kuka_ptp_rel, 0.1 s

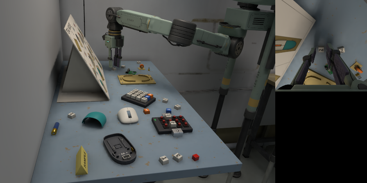R joints -34 103 88 85 77 93 0, 787 -89 34, 0 0 -100, -77 -63 0, 30. Torso joints 573. Base. Camera 843 1054 396, -15 -90 -41, -99 13 7

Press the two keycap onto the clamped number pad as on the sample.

PTP_REL {A1 -0.12, A2 -0.23, A3 0.19, A4 0.29, A5 0.19, A6 -0.25, A7 -0.11}
